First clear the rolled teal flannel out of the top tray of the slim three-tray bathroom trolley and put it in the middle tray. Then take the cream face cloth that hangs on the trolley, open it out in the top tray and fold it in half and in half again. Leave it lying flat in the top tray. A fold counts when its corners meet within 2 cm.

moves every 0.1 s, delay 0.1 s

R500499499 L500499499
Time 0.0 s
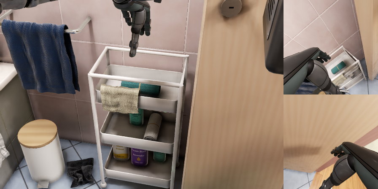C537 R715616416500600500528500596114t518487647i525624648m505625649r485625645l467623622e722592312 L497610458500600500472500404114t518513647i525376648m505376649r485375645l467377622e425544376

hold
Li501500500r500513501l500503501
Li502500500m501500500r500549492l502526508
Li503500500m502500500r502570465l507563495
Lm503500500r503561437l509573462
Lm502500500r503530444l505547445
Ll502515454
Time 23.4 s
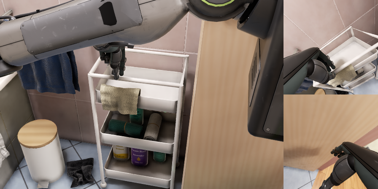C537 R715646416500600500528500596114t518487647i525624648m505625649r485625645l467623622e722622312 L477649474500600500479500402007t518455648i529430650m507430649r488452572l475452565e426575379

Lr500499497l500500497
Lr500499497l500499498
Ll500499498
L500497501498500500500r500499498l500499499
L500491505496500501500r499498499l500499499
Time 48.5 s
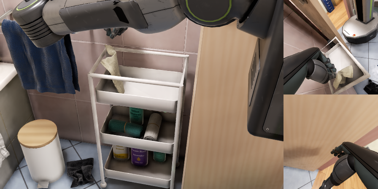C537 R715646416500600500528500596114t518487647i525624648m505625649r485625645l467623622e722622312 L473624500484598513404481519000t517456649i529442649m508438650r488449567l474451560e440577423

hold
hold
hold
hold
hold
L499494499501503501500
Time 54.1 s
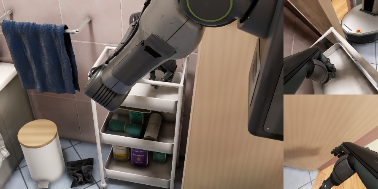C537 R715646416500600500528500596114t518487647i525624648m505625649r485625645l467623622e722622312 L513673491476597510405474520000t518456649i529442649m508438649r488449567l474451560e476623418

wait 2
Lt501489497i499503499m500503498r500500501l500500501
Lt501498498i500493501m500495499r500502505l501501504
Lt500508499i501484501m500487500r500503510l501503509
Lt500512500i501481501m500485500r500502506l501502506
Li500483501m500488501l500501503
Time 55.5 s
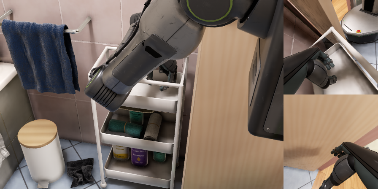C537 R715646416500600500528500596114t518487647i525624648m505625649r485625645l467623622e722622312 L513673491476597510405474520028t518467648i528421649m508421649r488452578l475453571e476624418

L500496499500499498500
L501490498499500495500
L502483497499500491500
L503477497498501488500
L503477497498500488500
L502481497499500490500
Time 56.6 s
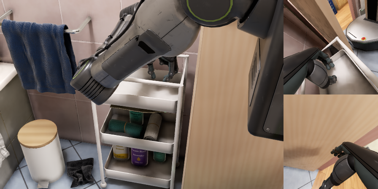C537 R715646416500600500528500596114t518487647i525624648m505625649r485625645l467623622e722622312 L515664490493600507402492520028t518467648i528421649m508421649r488452578l475453571e468618418

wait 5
L503507502499499499500
L506516504497498498500
L509527505496496497500
L510533506495496497500
L508533504
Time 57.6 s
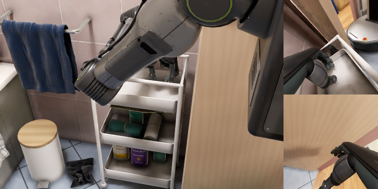C537 R715646416500600500528500596114t518487647i525624648m505625649r485625645l467623622e722622312 L517668491495600504402494519028t518467648i528421649m508421649r488452578l475453571e471620419

L505529502498498499500
L502523500
L500518499
L500511499
hold
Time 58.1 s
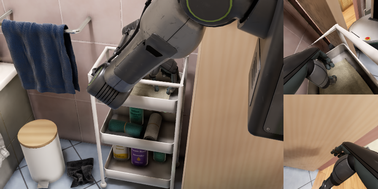C537 R715646416500600500528500596114t518487647i525624648m505625649r485625645l467623622e722622312 L519680492497600500401497516028t518467648i528421649m508421649r488452578l475453571e478624420

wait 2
L499502500t500499500m500501500
Lt500496500i500503500m500504500
hold
Lt500496500m500504500
Lt500496500i500503501m500504501
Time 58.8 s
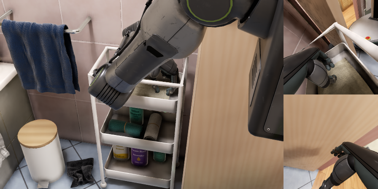C537 R715646416500600500528500596114t518487647i525624648m505625649r485625645l467623622e722622312 L519681492497600501401497516023t518465648i528424649m508425648r488452578l475453571e478624420

Lt500496500i500503501
Lt500496500i500503500m500504500
Lt500496500i500505500m500505500
Lt500496500i500505500m500505500
Lt500495500m500504500
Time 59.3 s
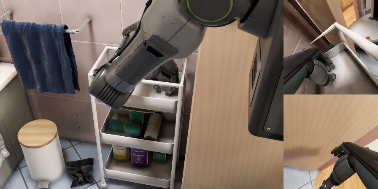C537 R715646416500600500528500596114t518487647i525624648m505625649r485625645l467623622e722622312 L519681492497600501401497516013t518460648i528429649m508431649r488452578l475453571e478624420

Lt500495500i500505500m500505500
Lt500495500i500505500m500505500
Lt500495500i500505500
Lt500494499i500505500m500505500
Lt500498499i500505500m500506500
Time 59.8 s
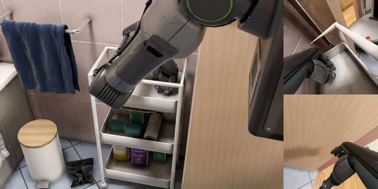C537 R715646416500600500528500596114t518487647i525624648m505625649r485625645l467623622e722622312 L519681492497600501401497516002t518456649i528436649m508437649r488452578l475453571e478624420

Li500506499m499501499
Lt500492498i499502499m499502499
Lt500487497i499502499m499503498r500500498l500500498
Lt501485496i498503498m500505498r500500496l500500497
Ll501500497
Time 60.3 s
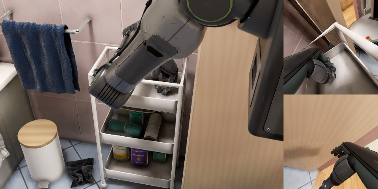C537 R715646416500600500528500596114t518487647i525624648m505625649r485625645l467623622e722622312 L519681492497600501401497516000t518457649i529439649m507438649r488452578l475453571e478624420

Lr500500497l501499497
Lr500500497l501499497
Lr500500497
Lr500499497l500500497
Lr500499497l500500497
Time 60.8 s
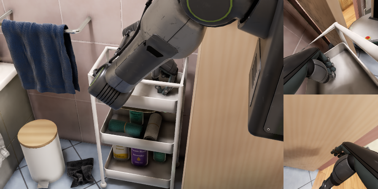C537 R715646416500600500528500596114t518487647i525624648m505625649r485625645l467623622e722622312 L519681492497600501401497516000t518456649i528438649m508438649r488452572l475452566e478624420

L497497499r500499497
L494488499501500501500r499499497l500499497
L488477501502500502500r499499497
L482465502503500503500
L475461504503500504500r500498498l500499499
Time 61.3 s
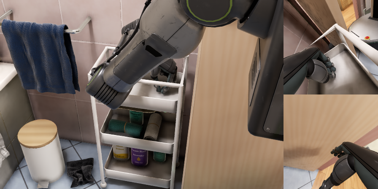C537 R715646416500600500528500596114t518487647i525624648m505625649r485625645l467623622e722622312 L518678493496600502401496516000t518456649i528438649m508438650r488450568l474452561e476623420

L468463505503500505500
L462469507502500506500
L458474509502500507500
L455483510502500508500
L454495510501500510500
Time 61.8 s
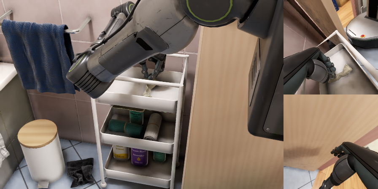C537 R715646416500600500528500596114t518487647i525624648m505625649r485625645l467623622e722622312 L504664495489599506402488515000t518456649i528438649m508438650r488449566l474451560e465613421

L455507510500499511500
L456517510500499512500
L460524509500500512500
L465531507500500512500
L473531505500500510500
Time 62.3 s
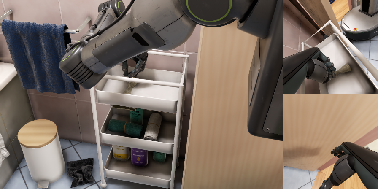C537 R715646416500600500528500596114t518487647i525624648m505625649r485625645l467623622e722622312 L487666500476597506404475515000t518456649i528439649m508438650r488449566l474451560e462609424

L481528503500500508500
L488519501501500506500
L494510500
L498504499
hold
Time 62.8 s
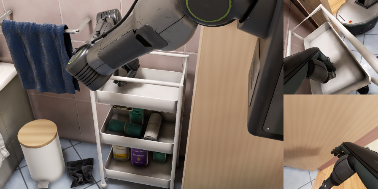C537 R715646416500600500528500596114t518487647i525624648m505625649r485625645l467623622e722622312 L476677502464593506408464514000t518456649i528439649m508438649r488449566l474451560e465611425

hold
hold
hold
L501496502500503500500
L502494504500505501500
L502497505500506501500
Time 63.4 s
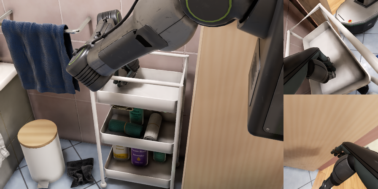C537 R715646416500600500528500596114t518487647i525624648m505625649r485625645l467623622e722622312 L477677502464593507408463516000t518456649i528439649m508438649r488449566l474451560e465611425

L502501504500505501500
L501503503
L501501501500502500500
hold
hold
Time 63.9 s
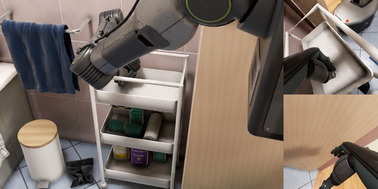C537 R715646416500600500528500596114t518487647i525624648m505625649r485625645l467623622e722622312 L477678504463593509410462521000t518456649i528439649m508438649r488449566l474451560e467612427

hold
Lt500491497i500501499m499502498r500500501l500500501
Lt500505499i501488501m500488500r500501502l501501504
Lt500522499i501477501m500473500r500502506l501503509
Lt500528500i500475501m500469501r500503510l501502506
Li499478499m499476500l500501503
Li499478498m499483500l500500502
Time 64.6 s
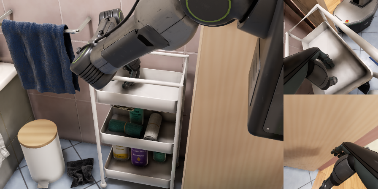C537 R715646416500600500528500596114t518487647i525624648m505625649r485625645l467623622e722622312 L477677503464593509410463521043t518477648i529418650m508414649r488452574l474453568e467612427

Li499481498m500487500r500500503
Li499484499m500489501
Li500488500m500491501l501500502
L500503499
Li501492501
Li501493501m501496502
